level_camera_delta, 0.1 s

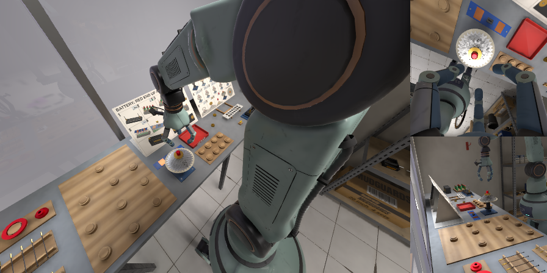R -101 431 375, 0 100 0, 73 0 68, 59, tips 0 -38 147, 32 19 146, -32 19 146. Base. Camera 673, 0 74 67, 100 0 0

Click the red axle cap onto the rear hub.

R521480508500500499501t500499500i501500500m500501500 B500500500
